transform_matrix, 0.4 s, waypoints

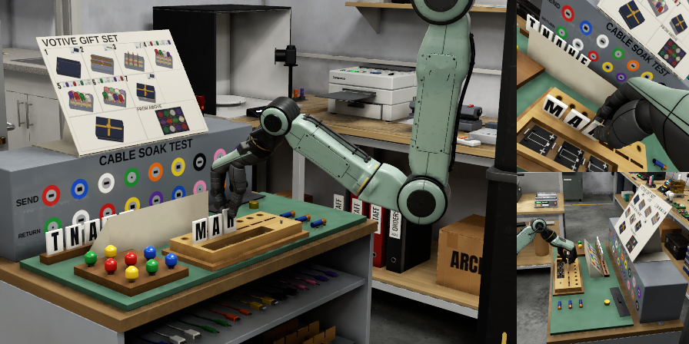R 525 73 107, 3 0 -100, 98 -21 3, 1, tips 19 47 149, 30 66 150, 8 67 149, -13 51 68. Base. Camera -462 1568 627, 51 -83 -24, -85 -52 1
matrix: 0.206 0.978 0.033 0.525 0.978 -0.207 0.004 0.073 0.011 0.031 -0.999 0.107; gripper: 0.001; thumb: 0.019 0.047 0.149; index: 0.030 0.066 0.150; middle: 0.008 0.067 0.149; ring: -0.013 0.051 0.068
base: 0.000 0.000 0.000

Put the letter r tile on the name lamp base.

matrix: 0.206 0.978 0.033 0.525 0.978 -0.207 0.004 0.072 0.011 0.032 -0.999 0.100; gripper: 0.000; thumb: 0.021 0.062 0.144; index: 0.029 0.058 0.147; middle: 0.008 0.059 0.146
